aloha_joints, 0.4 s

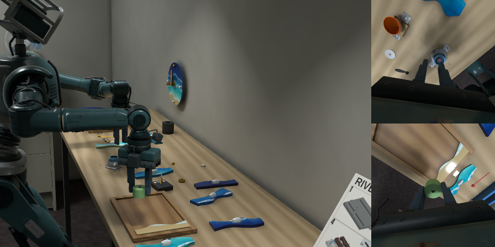R joints 99 100 -97 87 -91 91 -63, 307 -625 132, 1 0 -100, 77 -64 1, 38. L joints 74 5 -78 96 75 -101 25, 380 -57 105, 0 0 -100, -89 -45 0, 27. Torso joints 415. Base. Camera -29 -1891 667, 34 91 -25, 94 -34 2
[1.288, 0.092, -1.364, 1.681, 1.303, -1.769, 0.433, 0.24, 1.723, 1.742, -1.694, 1.513, -1.596, 1.588, -1.103, 0.35, 0.415, 0.000, 0.000, 0.000]

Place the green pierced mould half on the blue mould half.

[1.288, 0.091, -1.364, 1.680, 1.303, -1.769, 0.433, 0.24, 1.723, 1.742, -1.694, 1.511, -1.595, 1.588, -1.104, 0.33, 0.415, 0.021, 0.054, -0.149]
